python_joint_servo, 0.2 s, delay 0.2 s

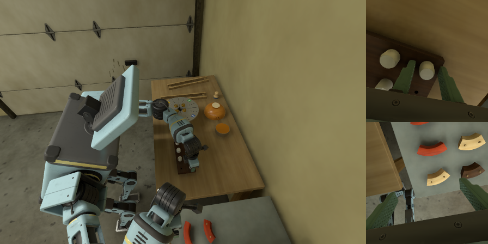R joints 139 70 -80 115 -73 110 -132, 420 -362 1025, 1 0 -100, 0 -100 0, 110. L joints 118 -1 -89 67 86 -89 -104, 547 -62 834, 1 0 -100, 12 -99 0, 41. Torso joints 339. Base. Camera 429 -549 1769, 10 66 -74, 99 -15 0
right.servo_j([2.428, 1.228, -1.403, 2.006, -1.277, 1.925, -2.301])
right.gripper.move(0.110)
left.servo_j([2.056, -0.024, -1.557, 1.176, 1.495, -1.553, -1.818])
left.gripper.move(0.041)
torso.move(0.339)
base.move(0.000, 0.000, 0.000)

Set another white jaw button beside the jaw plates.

left.gripper.move(0.001)
